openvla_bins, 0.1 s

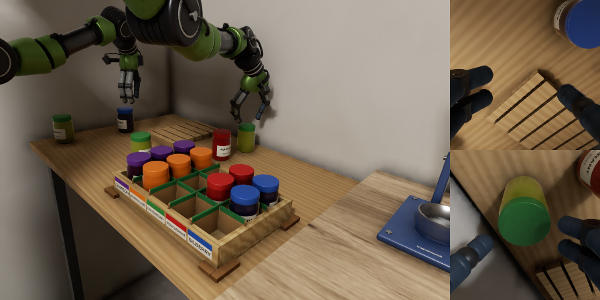R 75 -108 966, -13 85 51, -90 12 -42, 56, tips 0 -37 146, 12 36 146, -12 36 147. L -309 -179 1006, -5 92 38, 7 -37 92, 56, tips 0 37 145, 12 -36 146, -12 -36 146. Base. Camera 380, 5 -92 -38

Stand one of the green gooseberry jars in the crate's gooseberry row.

128 128 128 128 128 128 115 128 128 128 128 128 128 128 128 128 128 128 128 128 128 128 113 128 128 128 128 128 128 128 128 128 128 128 128
